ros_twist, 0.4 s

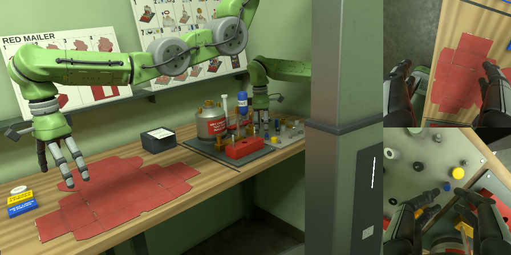R 289 19 50, -1 0 -100, -77 63 0, 24, tips 18 -20 147, 18 20 146, -18 20 146, -18 -20 146. L 73 764 179, 0 0 -100, 92 40 0, 126, tips 18 74 147, 18 -74 147, -18 -74 147, -18 74 147. Base. Camera -633 701 458, 88 -35 -31, -41 -91 -12

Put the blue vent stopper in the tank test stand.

right_twist: {linear: {x: -0.002, y: -0.002, z: -0.044}, angular: {x: 0.02, y: -0.02, z: 0.02}}
right_gripper: {position: 0.025}
right_thumb: {thumb_x: 0.000, thumb_y: 0.000, thumb_z: 0.000}
right_index: {index_x: 0.000, index_y: 0.000, index_z: 0.000}
right_middle: {middle_x: 0.000, middle_y: 0.000, middle_z: 0.000}
right_ring: {ring_x: 0.000, ring_y: 0.000, ring_z: 0.000}
left_twist: {linear: {x: -0.002, y: -0.001, z: 0.000}, angular: {x: 0.00, y: 0.00, z: 0.00}}
left_gripper: {position: 0.126}
left_thumb: {thumb_x: 0.000, thumb_y: 0.000, thumb_z: 0.000}
left_index: {index_x: 0.000, index_y: 0.000, index_z: 0.000}
left_middle: {middle_x: 0.000, middle_y: 0.000, middle_z: 0.000}
left_ring: {ring_x: 0.000, ring_y: 0.000, ring_z: 0.000}
cmd_vel: {linear: {x: 0.000, y: 0.000}, angular: {z: 0.000}}
